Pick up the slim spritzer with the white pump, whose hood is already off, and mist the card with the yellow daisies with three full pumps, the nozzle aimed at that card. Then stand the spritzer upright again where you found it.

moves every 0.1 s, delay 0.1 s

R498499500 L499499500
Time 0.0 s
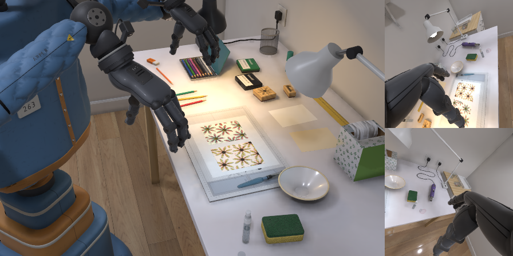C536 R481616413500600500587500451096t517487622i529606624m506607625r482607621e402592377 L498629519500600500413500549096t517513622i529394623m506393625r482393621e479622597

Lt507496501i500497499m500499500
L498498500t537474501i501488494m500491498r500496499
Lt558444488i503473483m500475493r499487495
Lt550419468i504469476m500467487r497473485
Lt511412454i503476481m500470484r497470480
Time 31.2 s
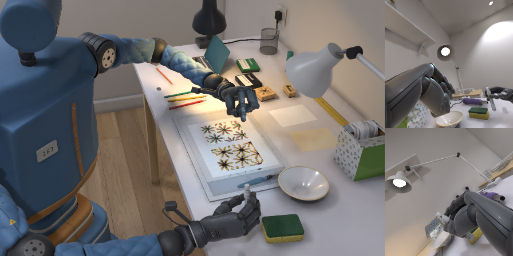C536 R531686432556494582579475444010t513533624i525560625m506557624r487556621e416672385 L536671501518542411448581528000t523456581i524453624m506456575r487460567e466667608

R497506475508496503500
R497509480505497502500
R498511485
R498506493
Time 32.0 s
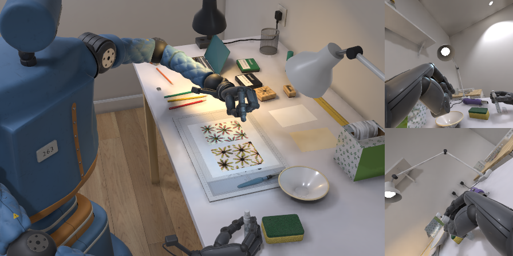C536 R530691421551487585583484447009t512533623i525560625m506557624r487557621e417671385 L536671501518542411448581528000t523456581i524453624m506456575r487460567e466667608

hold
hold
L497498500
hold
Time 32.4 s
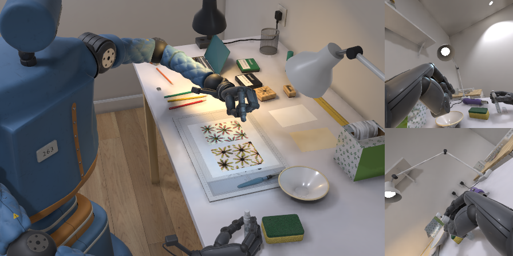C536 R530691421551487585583484447009t512533623i525560625m506557624r487557621e417671385 L536671501518543411448581528000t523456581i524453624m506456575r487460567e466667608

hold
hold
R499500499503499502500t503519494i499489496r500498499
R500502498505497504500t503516495i499490497m500495497
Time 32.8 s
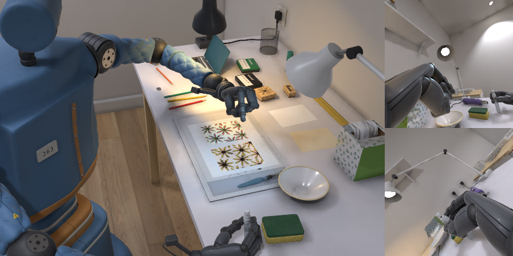C536 R530691421551487585583484447009t512533623i525560625m506557624r487557621e417671385 L536671501518543411448581528000t523456581i524453624m506456575r487460567e465667608

R501503498506496505500t503515496i499491497
R501502498505497504500t503514497i499492498m500496498r500499500
R499502500503498503500t503513496
R498502500t503513497
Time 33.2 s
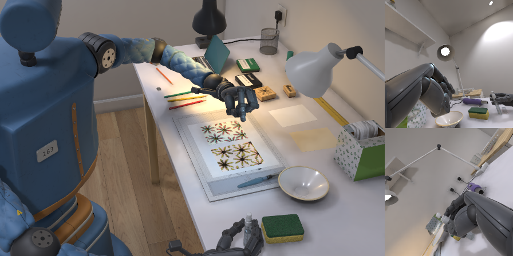C536 R531693420548483586587494450010t512532624i525560625m506558624r486557621e419670387 L536671501518543411448581528000t523456581i524453624m506456575r487460567e465667608

R498502500i499493497
Rt502512497
hold
hold
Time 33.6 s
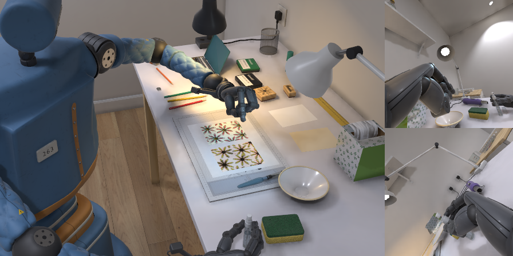C536 R531694420548483586587495451010t512532624i525560625m506558624r487557621e419670387 L536671501518542411448581528000t523456581i524453624m506456575r487460567e465667608

Rt501506498i500497499m500498499
Rt501500500i500500501m500500501r500501500
Rt500499500i500501500m500501500
Rt500499500i500501500m500502500r500502500
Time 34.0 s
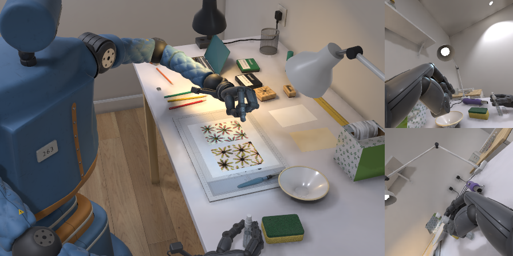C536 R531694420548483586587495451013t513531624i525561625m506558625r486558621e419670387 L536671501518543411448581528000t523456581i524453624m506456575r487460567e466668608

R498499500t500498500i500502499m500502499r500503500
Rt500497500i500503500m500503500r500503500
Rt502493500i501508500m500509500r499508500
Rt503490499i501512500m500512500r499512500
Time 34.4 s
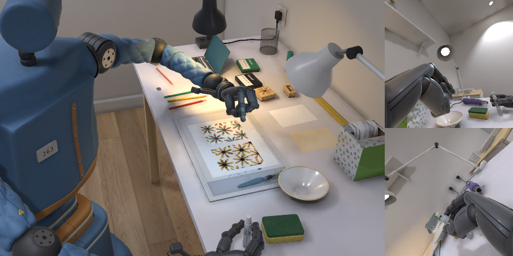C536 R531694420548483586587495451018t512528624i525564625m506561624r486561621e419670387 L536671501518542411448581528000t523456581i524453624m506456575r487460567e466667608

Rt503492500i501508500m500511500r499512500
Rt502496500
Rr500503500
Rt501500500
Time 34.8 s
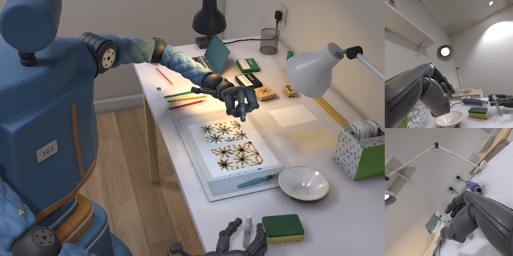C536 R531694420548483586587495451037t516519624i526573625m506574624r485574621e419670387 L536671501518543411448581528000t523456581i524453624m506456575r487460567e466667608

R497498496t501497500i500504500m500504500r500504500
R493497489t501496500i500505500m500505500
R488494481r500504500
R484491474e491490484
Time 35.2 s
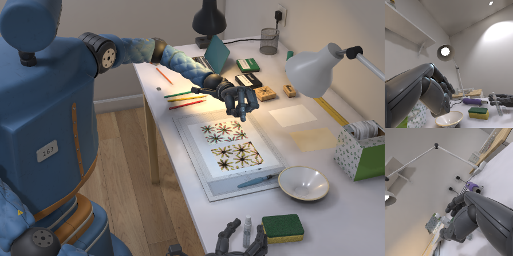C536 R529694417548484586587495450044t517517624i526577625m506578625r485577621e417669384 L536671501518543411448581528000t523456581i524453624m506456575r487460567e466667608

R482488469t500499500e489487482
R481484468e486486480
R482482471
R486481476
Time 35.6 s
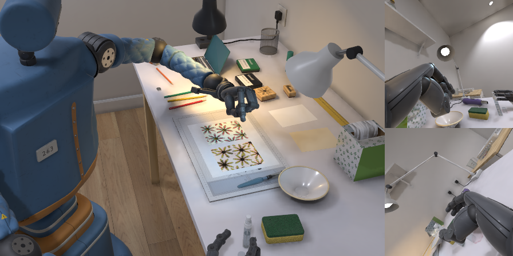C536 R522689404548483586587495450046t517515624i526578625m506579625r485579621e410663375 L536671501518543411448581528000t523456581i524453624m506456575r487460567e465667608

R490486484
R495493493
R498497499
hold
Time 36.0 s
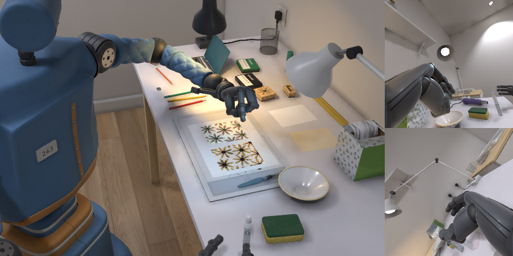C536 R518684398548484586587495451046t517515624i526578625m506579625r485579621e407660372 L536671501518543411448581528000t523456581i524453624m506456575r487460567e465667608

hold
hold
hold
hold
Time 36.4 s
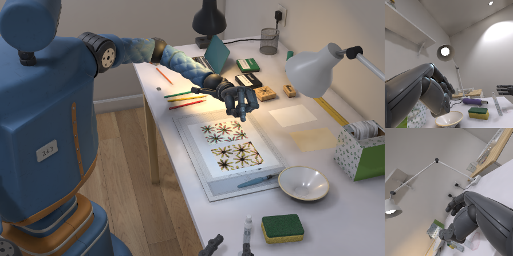C536 R518684398548483586587495451046t517515624i526578625m506579625r485579621e407660372 L536671501518543411448581528000t523456581i524453624m506456575r487460567e465667608

hold
hold
hold
hold
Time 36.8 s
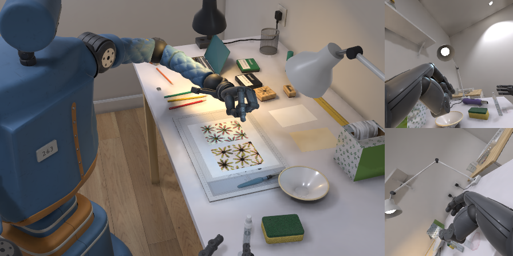C536 R518684398548483586587495451046t517515624i526578625m506579625r485579621e407660372 L536671501518543411448581528000t523456581i524453624m506456575r487460567e465667608

hold
hold
hold
hold
